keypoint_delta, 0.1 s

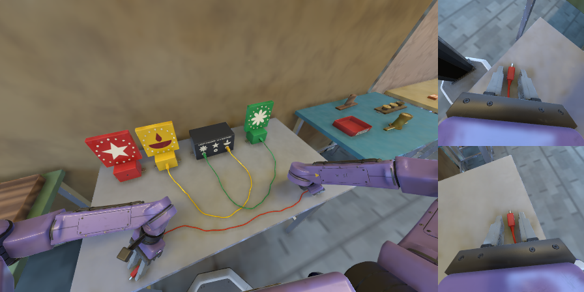R 442 591 345, 69 71 15, 21 0 -98, 33. L -256 592 62, -40 74 -53, -80 0 60, 33. Base. Head -9 44. Camera 1412, 0 70 72, 100 0 0

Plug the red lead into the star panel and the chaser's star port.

R499500500507499469493499533 L500500500526500481474500521 B500500500
